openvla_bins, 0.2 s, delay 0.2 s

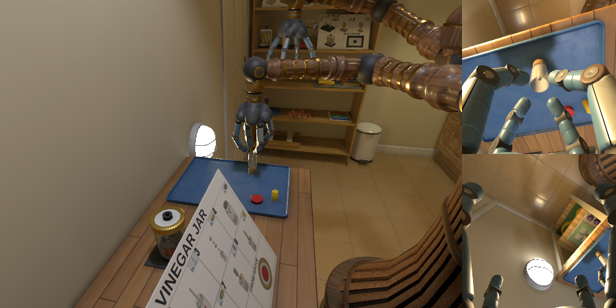R 278 -434 1207, 2 87 49, -50 44 -75, 195, tips 0 -110 179, 109 0 179, 0 109 179, -109 0 179. L 84 -29 977, 2 87 50, 96 -16 24, 46, tips 0 33 179, 32 0 178, 0 -32 179, -32 0 178. Base. Camera 586, -2 -87 -50

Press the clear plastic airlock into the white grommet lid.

128 128 128 128 128 128 255 128 128 128 128 128 128 128 128 128 128 128 128 128 139 134 128 128 128 60 128 128 128 128 128 128 128 128 128 128 128 128 128 128 128
